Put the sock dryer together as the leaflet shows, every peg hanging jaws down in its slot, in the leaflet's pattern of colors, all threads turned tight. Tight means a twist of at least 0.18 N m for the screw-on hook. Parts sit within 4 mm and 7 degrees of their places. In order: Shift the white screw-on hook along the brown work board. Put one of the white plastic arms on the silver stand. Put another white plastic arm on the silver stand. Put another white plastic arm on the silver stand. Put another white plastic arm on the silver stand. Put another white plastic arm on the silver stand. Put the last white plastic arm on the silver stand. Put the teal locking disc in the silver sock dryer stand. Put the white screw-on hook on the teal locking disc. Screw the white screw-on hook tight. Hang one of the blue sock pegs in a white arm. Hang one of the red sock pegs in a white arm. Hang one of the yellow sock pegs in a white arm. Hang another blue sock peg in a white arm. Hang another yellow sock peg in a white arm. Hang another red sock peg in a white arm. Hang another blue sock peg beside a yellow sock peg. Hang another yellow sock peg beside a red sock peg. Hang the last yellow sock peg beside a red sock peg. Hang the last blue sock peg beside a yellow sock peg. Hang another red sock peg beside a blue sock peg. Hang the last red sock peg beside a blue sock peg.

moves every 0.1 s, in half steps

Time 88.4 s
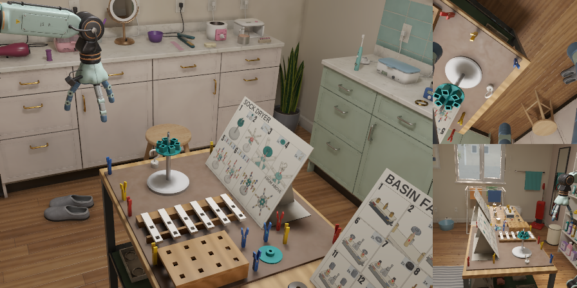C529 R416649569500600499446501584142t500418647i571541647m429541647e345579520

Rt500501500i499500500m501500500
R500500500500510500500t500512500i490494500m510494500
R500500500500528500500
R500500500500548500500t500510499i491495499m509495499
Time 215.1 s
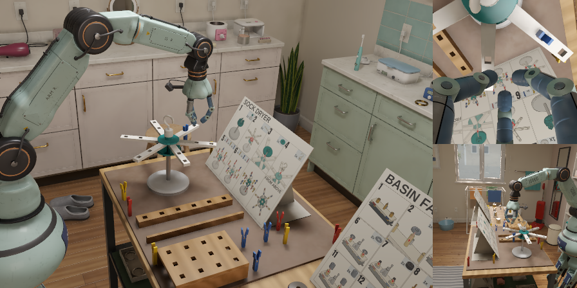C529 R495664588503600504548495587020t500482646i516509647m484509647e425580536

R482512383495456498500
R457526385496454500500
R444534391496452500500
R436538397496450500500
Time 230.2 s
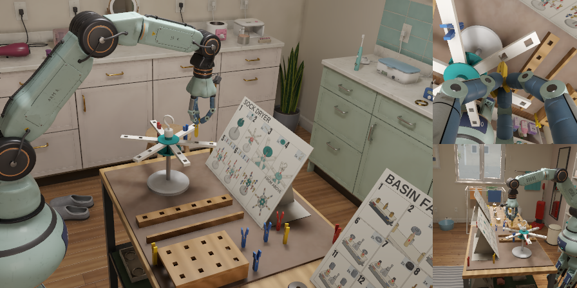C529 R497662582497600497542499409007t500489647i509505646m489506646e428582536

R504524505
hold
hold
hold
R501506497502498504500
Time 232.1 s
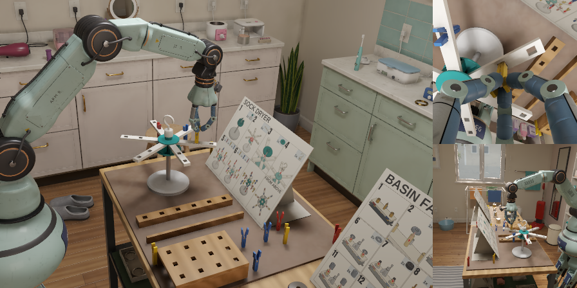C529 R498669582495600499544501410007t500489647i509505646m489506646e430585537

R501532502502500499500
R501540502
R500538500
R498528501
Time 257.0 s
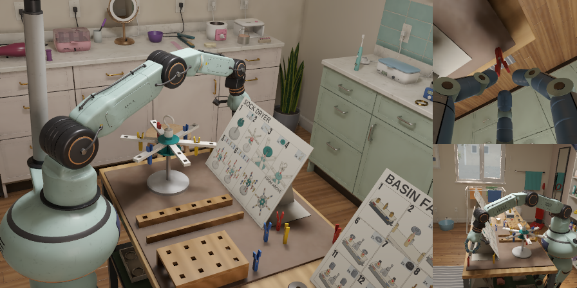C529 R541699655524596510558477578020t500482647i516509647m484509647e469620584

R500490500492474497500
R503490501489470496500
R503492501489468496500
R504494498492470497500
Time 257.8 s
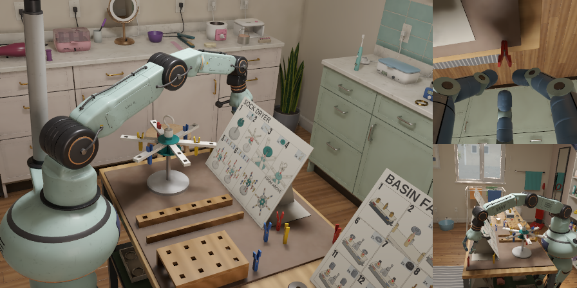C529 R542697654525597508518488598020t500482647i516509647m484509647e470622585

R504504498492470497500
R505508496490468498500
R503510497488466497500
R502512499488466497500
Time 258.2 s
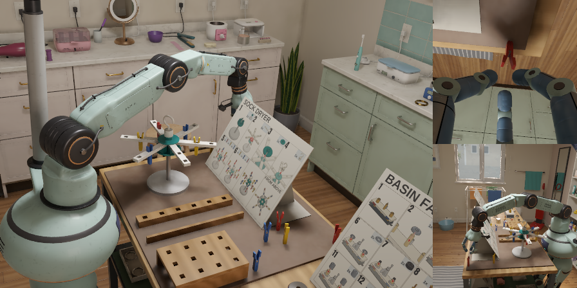C529 R543698653525597506494495600020t500482647i516509647m484509647e470623585

R501510502490470498500
R500506500495482498500
hold
hold
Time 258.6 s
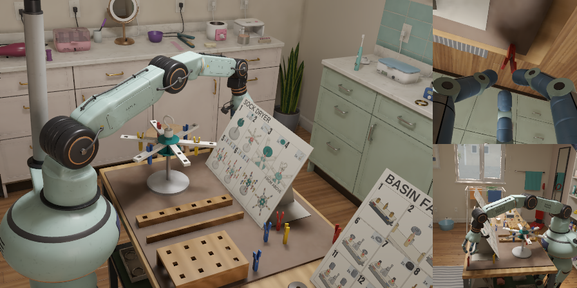C529 R543700653525597506479500598020t500482647i516509647m484509647e470624585

R500500500500500500500
R503504501500498500500
R507524501500494500500
R511546500500490500500
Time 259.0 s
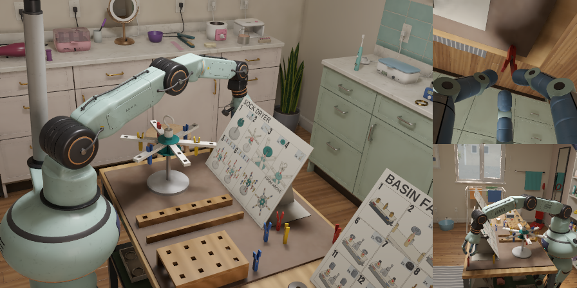C529 R544703653525597506476500597020t500482647i516509647m484509647e471626586

R509552500500492500500
R504542500500496500500
R501526502
hold
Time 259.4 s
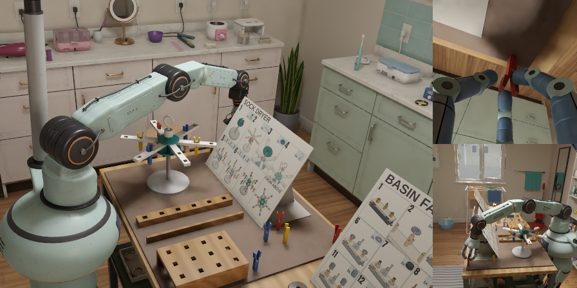C529 R545711653525597507473500596020t500482647i516509647m484509647e472631586

hold
Rt500505500i494497500m505497500
hold
Rt500505500m505497500
Rt500505500i494496499m506497499
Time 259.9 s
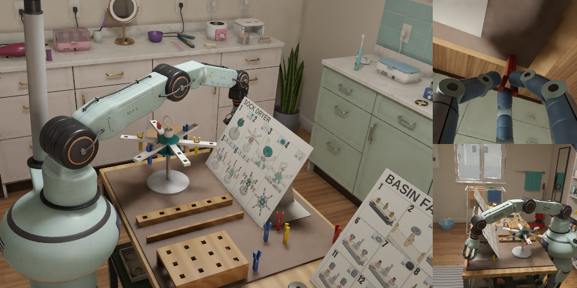C529 R545711653525597507473500596011t500486647i511507648m488506647e472631586

Rt500505500i498499499m506497499
Rt500506500m502499499
Rt500503498i494497497m505497497
Rm506496496
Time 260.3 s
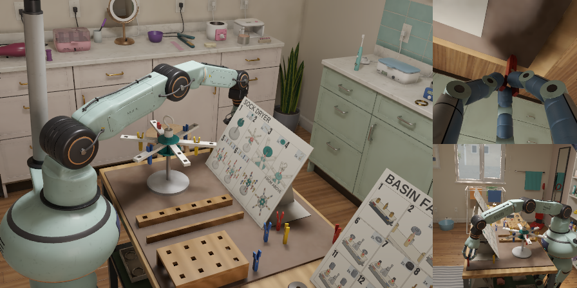C529 R545711653525597507473500596007t500490648i510506647m490506648e472631586

hold
Rm506497497
Rt500503498
hold
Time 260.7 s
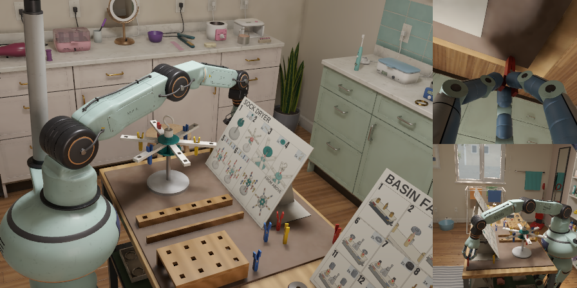C529 R545711653525597507473500596006t500489647i509505647m490505647e472631586

hold
R497482499
R488460499500498500500
R460440498
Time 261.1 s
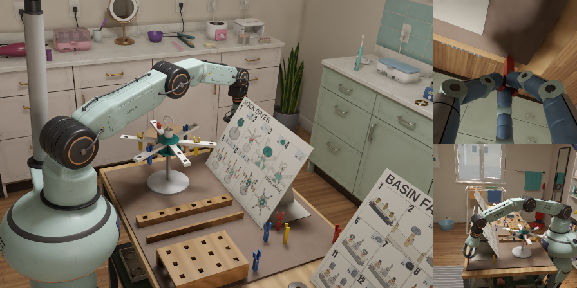C529 R544707653525597507473500596006t500489646i509505647m490505647e472627586

R430430496500498500500
R415422488501496502500
R411416477499494503500
R416412459
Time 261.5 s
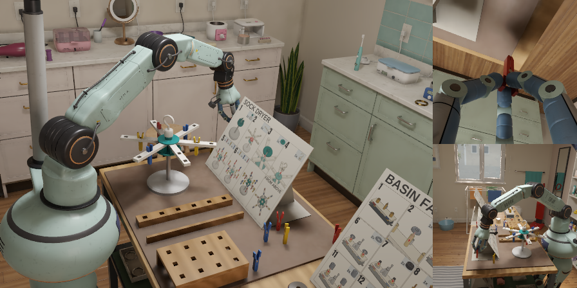C529 R527690651525597509470499595006t500489646i509505647m490505647e461602580

R426412443497496503500i495499498
R445418426498494505500
R458422411500494504500
R469428398499494503500
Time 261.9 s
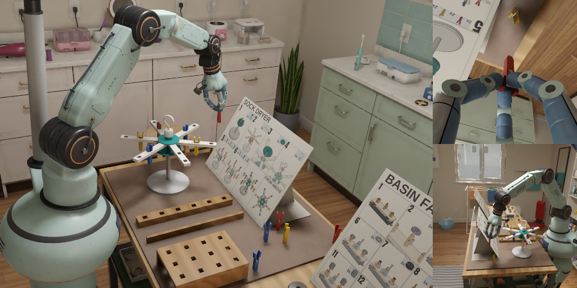C529 R514672635523597510466499594006t500489646i509505647m490505647e450580565

R475436391497494503500
R477446385497494503500
R475454382497494503500
R471464382497494503500
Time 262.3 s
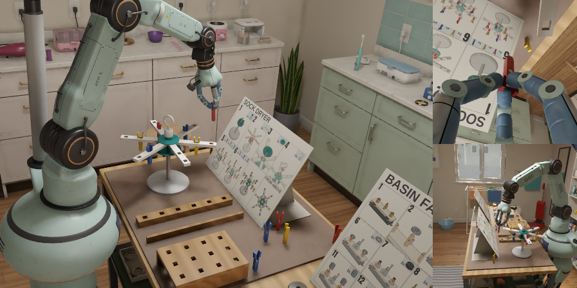C529 R509661614521597510462499593006t500489646i509505647m490505647e439567545

R464474380499494503500
R453486381499496503500
R446494384497496503500
R443502388497494503500
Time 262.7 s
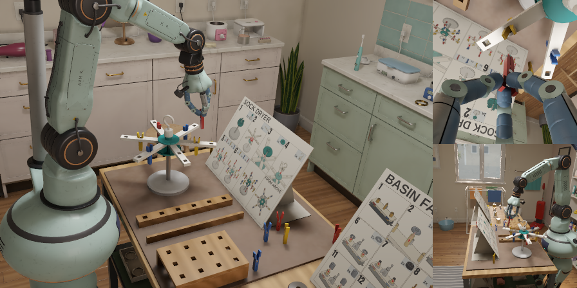C529 R498656585519597511458498591006t500489646i509505647m490505647e424560528

R439508394
R439518404498496501500
R449524422
R466530449
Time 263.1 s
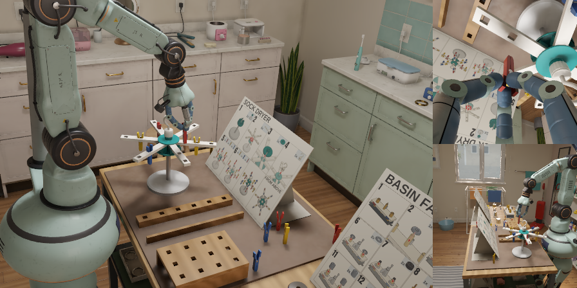C529 R485660564519598512455498589006t500489646i509505647m490505647e408558516

R485530476
R497518493
hold
R500500500498498501500
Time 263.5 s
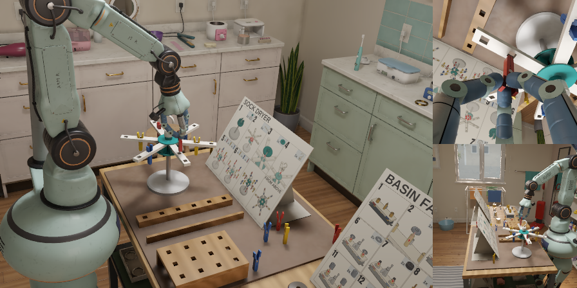C529 R483664561518598511455498589006t500489646i509505647m490505647e407558516

hold
hold
R500506500504498505500
R503510501509496509500
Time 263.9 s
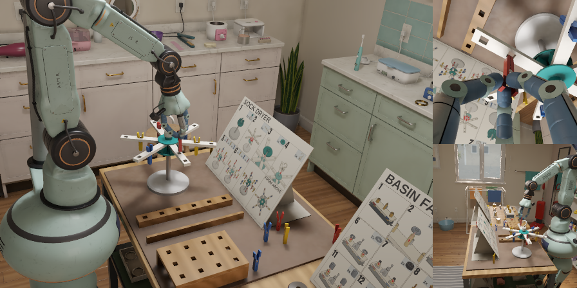C529 R483664561516598512454497589006t500489646i509505647m490505647e407558516

R503510501
R500512500
R498512501
R500512500
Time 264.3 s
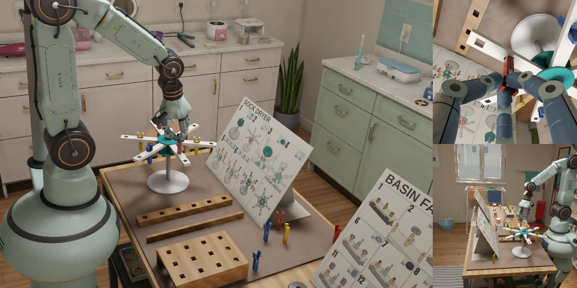C529 R483667561513598515453493588006t500489646i509505647m490505647e409558518

R502508499
hold
hold
hold
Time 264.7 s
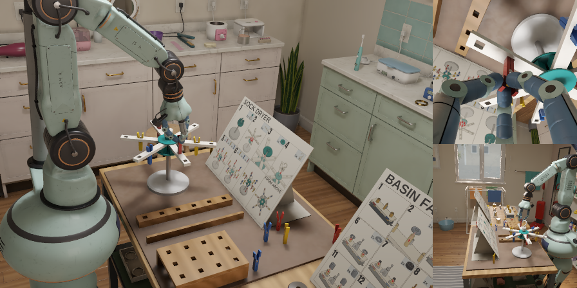C529 R483668561514598515453493588006t500489646i509505647m490505647e410558518

R498516501
R498532501
R500540500
R500536500
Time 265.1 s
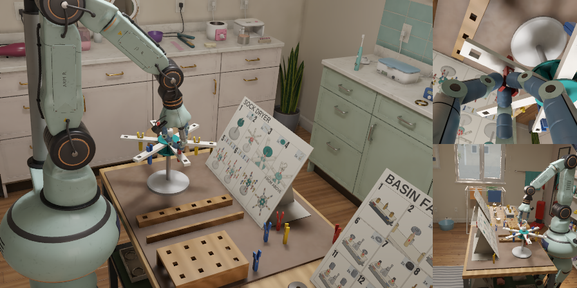C529 R483674561513598515453493588006t500489646i509505647m490505647e414558520

R500526500
R499516498t500502500i497499499m504497498
R499510498t500501500i499500500m501499500
R500506500t500499500i501501500m499501500
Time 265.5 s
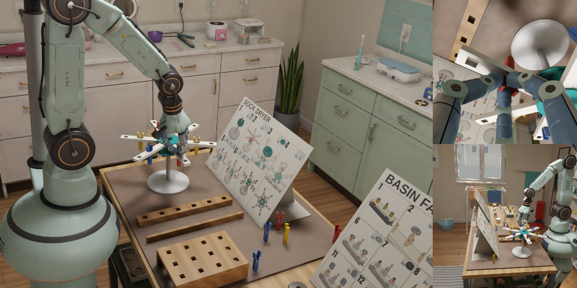C529 R482678561513598515453493588007t500488647i510505647m489505647e417558522

Rt500497500i503502500m497502500
Rt500495499i504503499m496503499
Ri504502500
Rt500498500i503502500
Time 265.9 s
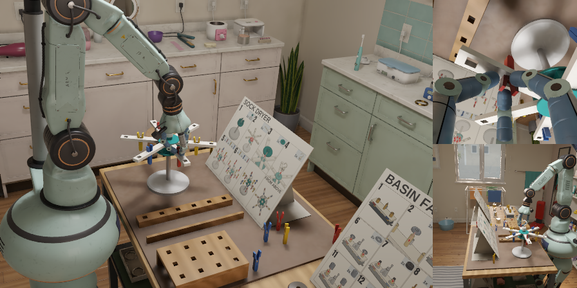C529 R482678561513598515453493588016t500484646i514508647m486508647e417558522

R500498500
R500482500t500500501
R504464498500502500500t500498500i502501500m499501500
R519466483500512504500
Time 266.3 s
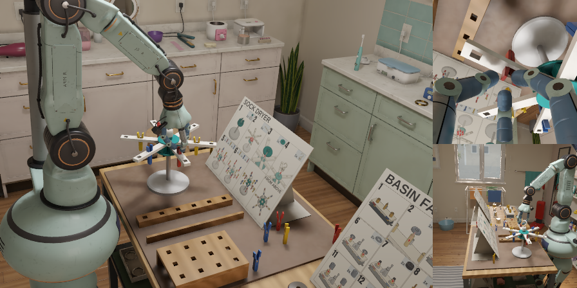C529 R483674561514598515453493588018t500483647i515509647m485508647e414558520

R542478466501526506500
R569490449502542510500
R589498434501556513500
R598506425501568513500
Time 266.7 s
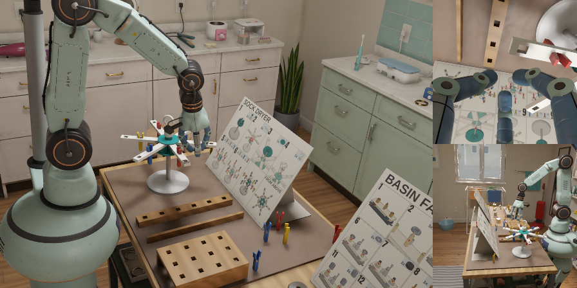C529 R499671548510599512489489599021t500482646i516509647m484509647e421559523

R598514425499574513500
R596526431499578512500
R594540436499580512500
R591554439498580510500
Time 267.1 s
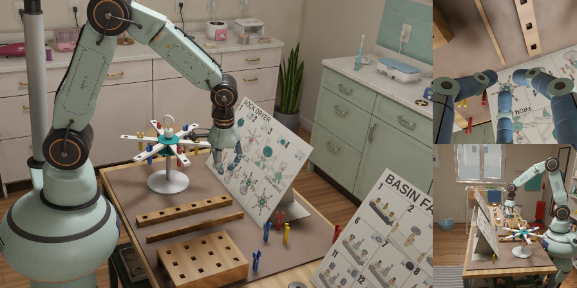C529 R520678533506600508547491588021t500482646i516509647m484509647e442564524

R591562439496580511500
R591560439495578509500
R591558439496574506500
R586556442495566504500
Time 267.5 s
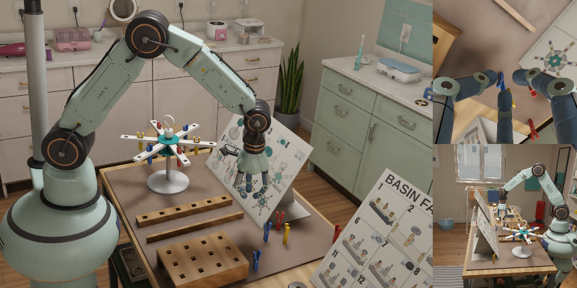C529 R539691520501600503587498549021t500482646i516509647m484509647e465576521

R577554448495558502500
R556544464496540502500
R534532478498524501500
R516518491497512499500
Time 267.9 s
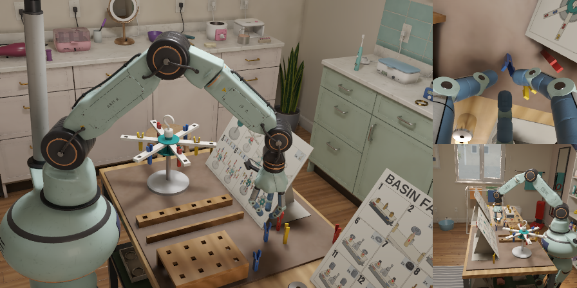C529 R550699512499600501597501524021t500482646i516509647m484509647e478587518

R504506498
hold
hold
R501524502502506499500
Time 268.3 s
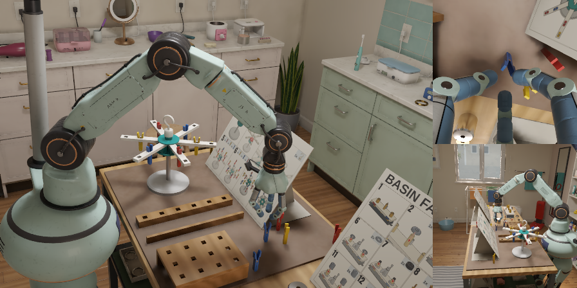C529 R550700512500600500597500523021t500482646i516509647m484509647e478587518

R501548502502512499500
R502552499
R500544500499504498500
R500526500
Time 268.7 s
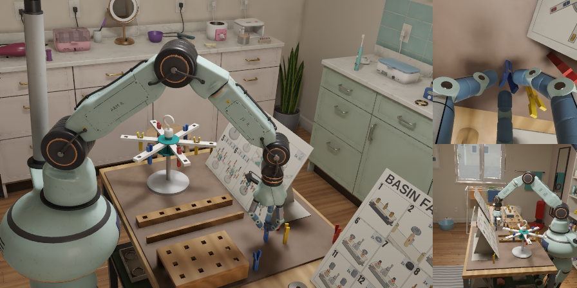C529 R550711512500600500599500517021t500482646i516509647m484509647e483592517

hold
hold
Rt500504500i495497500m504498500
hold
Rt500504500i495497499m504498500
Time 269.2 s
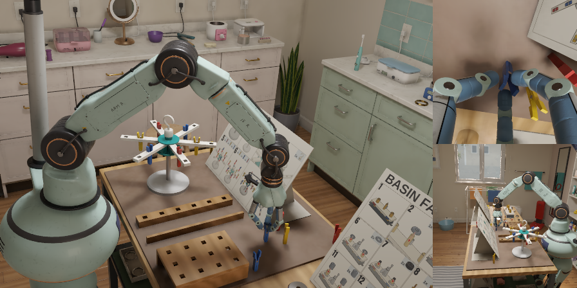C529 R550711512501600500599499517015t500484646i513508647m487508647e483592517

Rt500504500i494497499m504497500
Rt500504500i495497500m504497500
Rt500504500i499500500m501500500
Rt500501500i499499499m502500499
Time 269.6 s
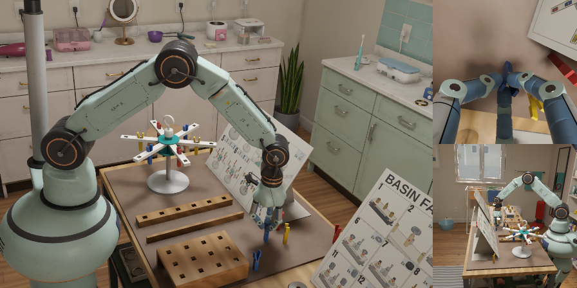C529 R550711512501600500598499517008t500488647i510505647m489506647e483592517

Rt500503499i494497497m506497497
Ri494496497
Rt500503498i494497497
hold
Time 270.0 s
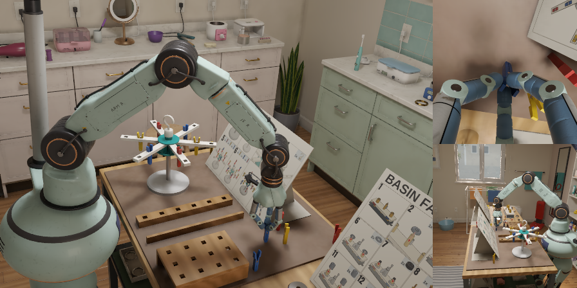C529 R550711512501600500598499517006t500489647i509505647m490505647e483592517

hold
R499480503500494500500
R495460509500486500500
R481444531500464500500
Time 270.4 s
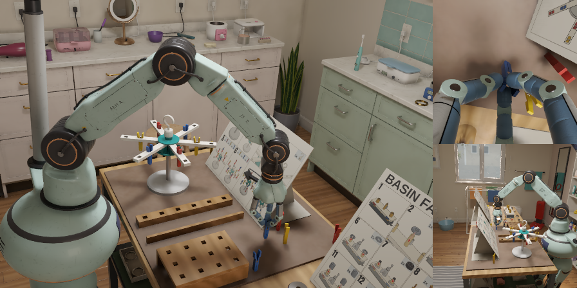C529 R550707513501600500597499522006t500489646i509505647m490505647e481590518

R466438555499440503500
R460436571499424503500
R457440574501418502500
R457442570501414502500
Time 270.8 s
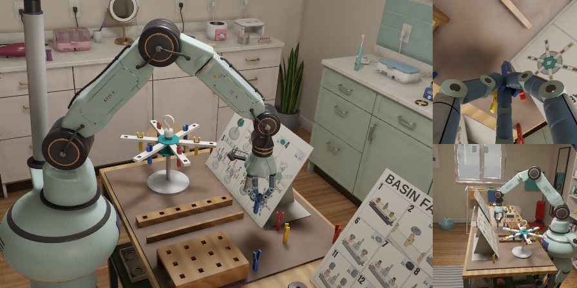C529 R542693527500600500573500569006t500489646i509505647m490505647e470580524

R460442566501414502500
R463442563501414502500
R464440560501414502500
R466440557501416502500
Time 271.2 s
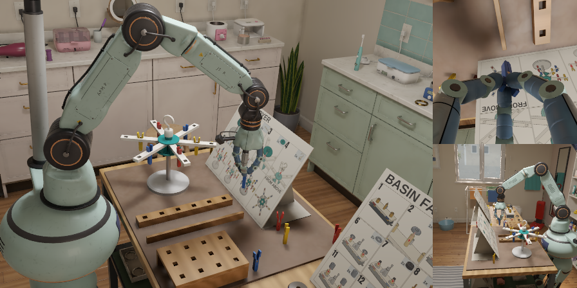C529 R533680541499600500515500599006t500489646i509505647m490505647e459573529

R468440556501416502500
R467440559503414501500
R464442562503414501500
R462448566503414501500
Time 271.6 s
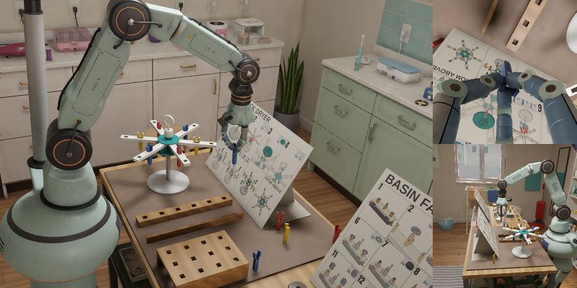C529 R525667554499600500452499588006t500489646i509505647m490505647e450568532

R459456569503416501500
R454464578503416501500
R451476586501416502500
R453496580503426501500
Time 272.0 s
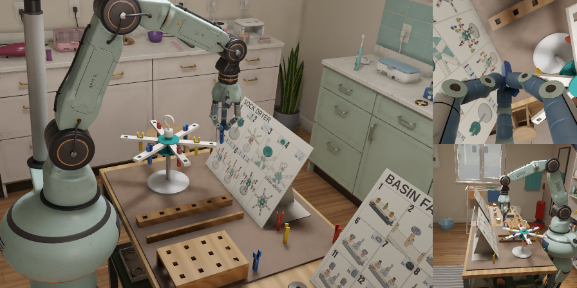C529 R515659571498600500409498540006t500489646i509505647m490505647e443566535

R460514566503442501500
R475526542503462501500
R490530518503482501500
R499520503501494502500
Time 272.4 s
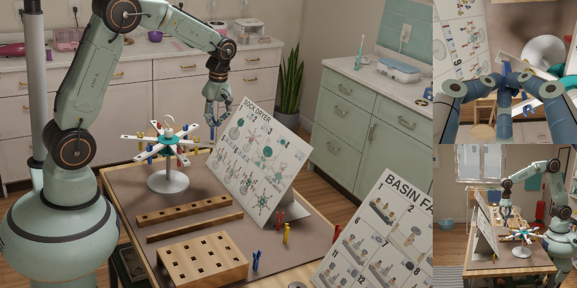C529 R509663581497600500401497511006t500489646i509505647m490505647e443566538

hold
R500500500
hold
hold
R503504501502500504500
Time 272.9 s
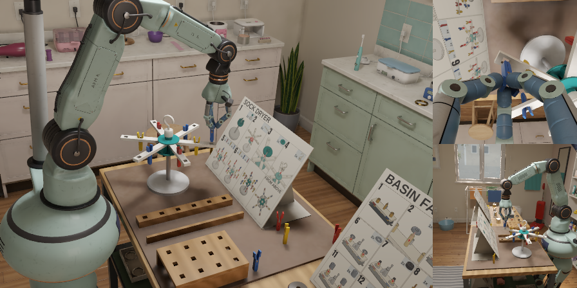C529 R509664581497600500401497510006t500489646i509505647m490505647e444567539

R503508501502500505500
R503510501502500504500
R500512500
R500514500
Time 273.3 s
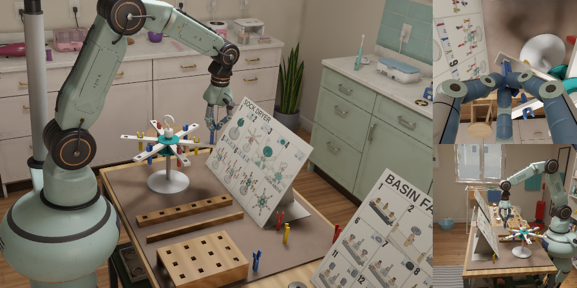C529 R510666581494600501401494510006t500489646i509505647m490505647e446568539

R500512500
R500508500
hold
hold
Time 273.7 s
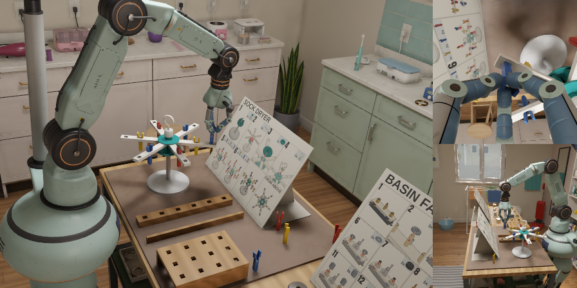C529 R510668581494600501401494510006t500489646i509505647m490505647e446568540

hold
hold
R500516500501500502500
R499532498
R500540500
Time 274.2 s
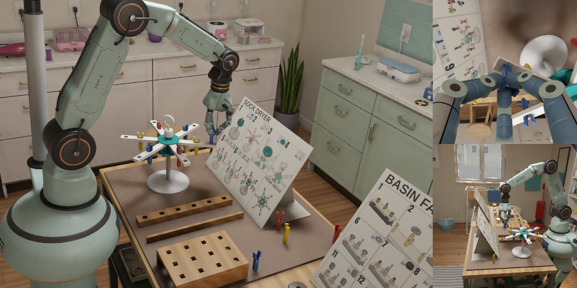C529 R510672581493600502401493510006t500489646i509505647m490505647e448569540

R500536500
R500528500
R500516500t500502499i496499498m504499498
R500510500t500501500i499499500m501500500
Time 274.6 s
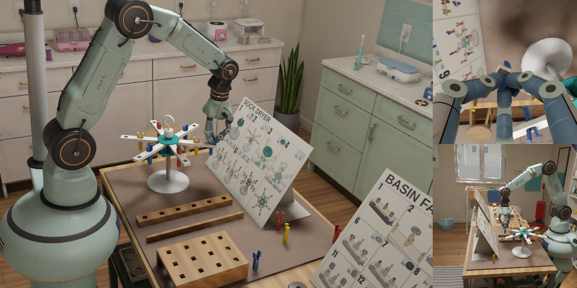C529 R510678581493600502401493510006t500489646i509505647m490505647e450570542

R500506500t500499500i501500500m499501500
Rt500497500i503502500m497501500
Rt500495500i504502500m496502500
Rt500496500i503502500
